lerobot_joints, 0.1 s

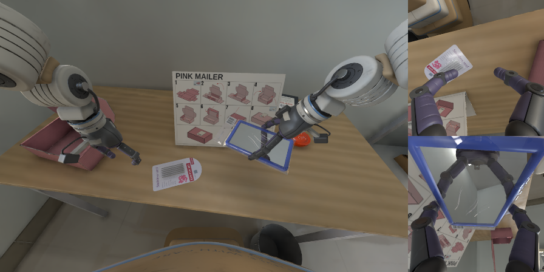R joints 123 45 -104 128 -60 11 29, 370 -167 173, 21 36 -91, -86 50 0, 119, tips 0 -71 147, 0 64 147. L joints 131 36 -115 128 -69 23 73, 321 240 145, 1 -1 -100, 29 96 -1, 60, tips 0 38 138, 0 -38 139. Torso joints 437. Base. Head 0 49. Camera 104 1 503, 65 0 -76, 0 -100 0
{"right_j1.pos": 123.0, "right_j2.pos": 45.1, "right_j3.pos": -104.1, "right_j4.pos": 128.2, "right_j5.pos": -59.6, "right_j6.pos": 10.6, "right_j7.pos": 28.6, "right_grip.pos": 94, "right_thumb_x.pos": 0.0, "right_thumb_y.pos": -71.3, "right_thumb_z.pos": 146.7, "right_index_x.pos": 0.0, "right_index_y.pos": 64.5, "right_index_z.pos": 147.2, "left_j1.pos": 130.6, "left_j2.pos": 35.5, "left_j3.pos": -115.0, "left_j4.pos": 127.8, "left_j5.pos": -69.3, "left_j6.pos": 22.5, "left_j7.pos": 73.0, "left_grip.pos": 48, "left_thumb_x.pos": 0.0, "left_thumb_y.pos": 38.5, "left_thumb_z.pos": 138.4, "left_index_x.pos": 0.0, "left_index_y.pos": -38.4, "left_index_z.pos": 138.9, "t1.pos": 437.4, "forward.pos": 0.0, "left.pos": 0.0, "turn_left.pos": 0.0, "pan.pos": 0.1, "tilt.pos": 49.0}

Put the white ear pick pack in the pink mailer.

{"right_j1.pos": 123.0, "right_j2.pos": 45.0, "right_j3.pos": -104.1, "right_j4.pos": 128.2, "right_j5.pos": -59.6, "right_j6.pos": 10.7, "right_j7.pos": 28.6, "right_grip.pos": 83, "right_thumb_x.pos": 0.0, "right_thumb_y.pos": -53.7, "right_thumb_z.pos": 150.7, "right_index_x.pos": 0.0, "right_index_y.pos": 35.8, "right_index_z.pos": 149.2, "left_j1.pos": 124.7, "left_j2.pos": 27.6, "left_j3.pos": -113.4, "left_j4.pos": 123.8, "left_j5.pos": -64.5, "left_j6.pos": 16.9, "left_j7.pos": 53.8, "left_grip.pos": 48, "left_thumb_x.pos": 0.0, "left_thumb_y.pos": 38.7, "left_thumb_z.pos": 138.2, "left_index_x.pos": 0.0, "left_index_y.pos": -38.2, "left_index_z.pos": 138.8, "t1.pos": 437.3, "forward.pos": -0.1, "left.pos": -0.1, "turn_left.pos": 0.0, "pan.pos": 0.1, "tilt.pos": 49.0}
